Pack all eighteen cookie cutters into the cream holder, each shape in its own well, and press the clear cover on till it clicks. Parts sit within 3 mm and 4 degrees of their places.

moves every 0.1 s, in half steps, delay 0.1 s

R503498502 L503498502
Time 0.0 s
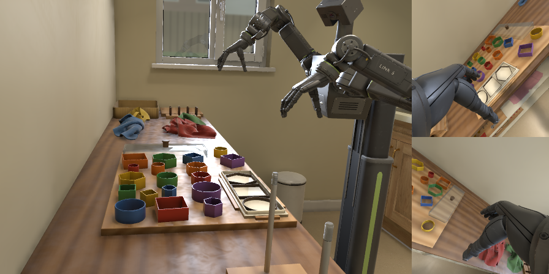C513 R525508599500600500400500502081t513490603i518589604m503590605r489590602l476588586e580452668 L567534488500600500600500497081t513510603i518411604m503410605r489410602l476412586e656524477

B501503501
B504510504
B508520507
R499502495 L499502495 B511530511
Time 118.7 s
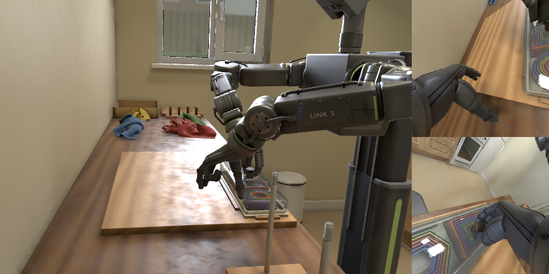C513 R533575479498600497561499421014t512527603i521553605m505553605r492536547l482535543e519514570 L511569431500600499581500441081t513511603i520411604m505411605r492467556l482467550e598508395

R503500505t503520493i497488496
hold
hold
hold
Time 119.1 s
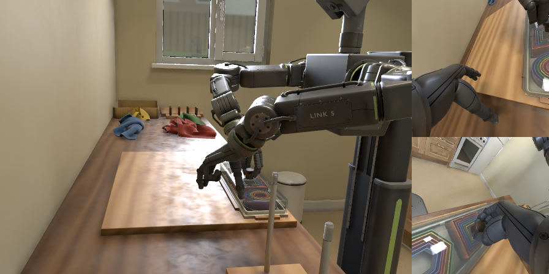C513 R533575480501600497561497421014t513526604i520553605m505553605r492536547l482535543e519516570 L511569431500600499581500441081t513511603i520411604m505411605r492467556l482467550e598508395

hold
R501500502
R501504502t502520493i499489496
R501506502t502519493m500490495
R501508502
R503512503
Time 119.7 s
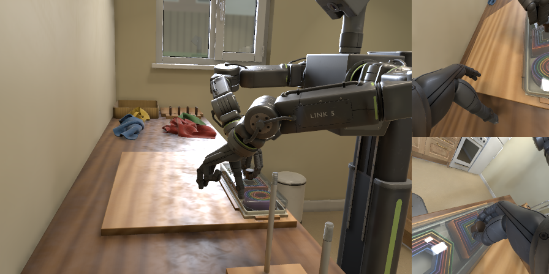C513 R533576480501600497561497421014t512526604i520553605m505553605r492536547l482535543e519516570 L511569431500600499581500441081t513511603i520411604m505411605r492467556l482467550e598508395

R503514503t502520492
R501516502
R501516502t503522491i498489496m500489495
R501516502t503524490i497487495m500488495
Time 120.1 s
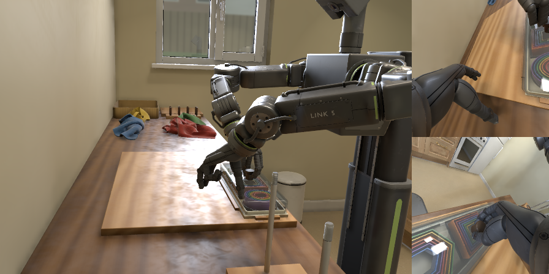C513 R533576480500600497561497421014t512526604i520552604m505553604r492536547l482535543e519516570 L511569431500600499581500441081t513511603i520411604m505411605r492467556l482467550e598508395

Rt503526489m500487494
Ri497486495
Rt504528488i499487496m499487495
hold
hold
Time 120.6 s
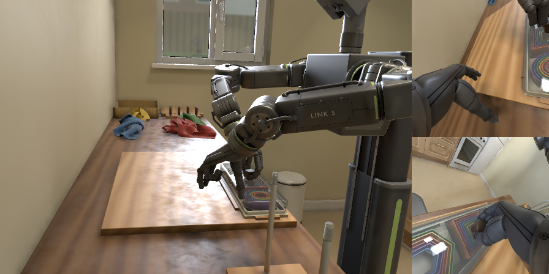C513 R533577480500600497561497421014t513526603i520552605m505553604r492536547l482535543e519517570 L511569431500600499581500441081t513511603i520411604m505411605r492467556l482467550e598508395

Rt503526489i497489496m499488495
Rt503524490m500489495
R501510502t503523491i498490496m500490496
R501508502t502518493i499492497m500492497e500500498
R501506502t501507498i500497499m500497499e500496494
Rt500499500i499500500m499500500
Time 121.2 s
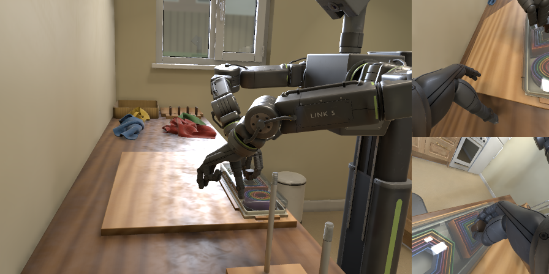C513 R533576480501600497561497421014t513527603i520553604m505553604r492536547l482535543e519517570 L511569431500600499581500441081t513511603i520411604m505411605r492467556l482467550e598508395

R503504503t500499500i499501500m500501500
Rt500498500i500502500m500502500
R501502502t500498500i500502500m500502500
R501500502t500494500i500505500m500505500r500500501l500500501
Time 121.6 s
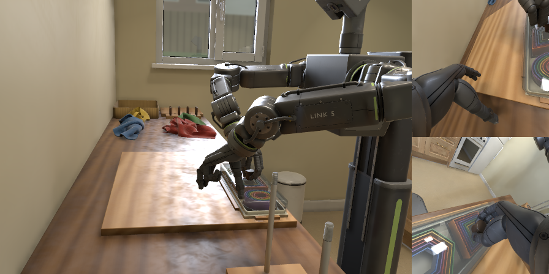C513 R533577480501600497561497421018t513524603i520555605m504555604r492536547l482535543e519516570 L511569431500600499581500441081t513511603i520411604m505411605r492467556l482467550e598508395

R503492503t500488501i500509501m500509501r500499503l500498502
R503482503t500487501m501508501l501497503
R503464503r500498505l500499503
R501448502t500498500r500500504l500500502
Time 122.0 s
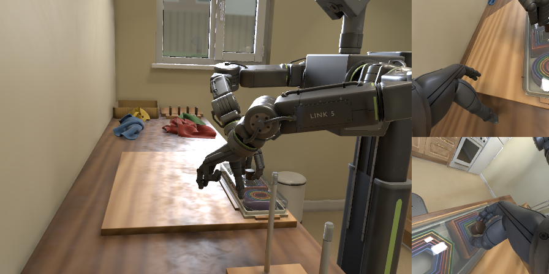C513 R533575480501600497561497421038t513513604i520564605m505564605r492535550l482533545e519515570 L511569431500600499581500441081t513511603i520411604m505411605r492467556l482467550e598508395

R498434508t500501500r500500503l500500502
R494424517r500500503
R486408531e500450531
R478396546l500500501
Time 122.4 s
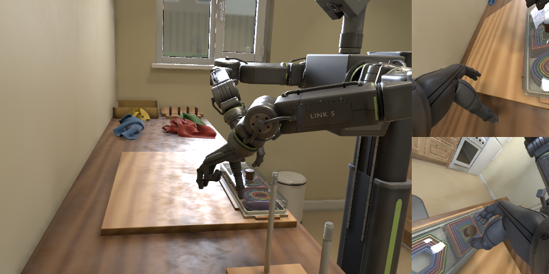C513 R532565481500600497561497421039t513513604i520564606m505564605r492534554l482533547e519511572 L511569431500600499581500441081t513511603i520411604m505411605r492467556l482467550e598508395

R470402560l500500501
R465420572l500500501
R466448568l501500502
R470472558
